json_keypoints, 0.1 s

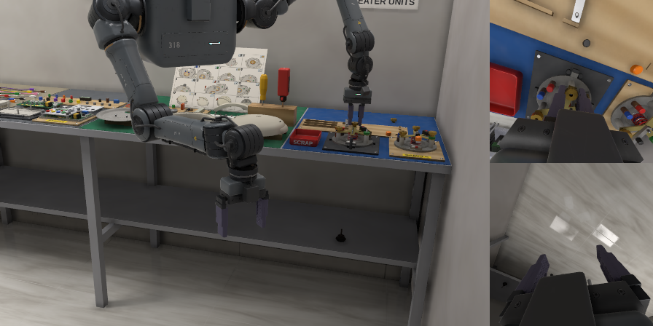R 587 -120 -3, 0 0 -100, 0 -100 0, 94. L 174 594 69, 0 0 -100, 60 80 0, 25. Base. Camera 1499 -656 531, -81 48 -34, 50 86 2
{"right": {"points": [586.7, -119.6, 117.5, 586.7, -62.7, -2.5, 586.7, -176.7, -2.5]}, "left": {"points": [174.1, 593.1, 188.5, 187.2, 611.5, 68.6, 160.5, 575.6, 68.5]}, "base": [0.0, 0.0, 0.000]}

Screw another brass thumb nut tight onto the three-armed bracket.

{"right": {"points": [586.4, -119.5, 117.3, 586.4, -62.5, -2.7, 586.4, -176.5, -2.7]}, "left": {"points": [174.0, 593.2, 188.5, 184.0, 607.3, 68.6, 163.4, 580.1, 68.5]}, "base": [-0.1, -0.1, 0.000]}
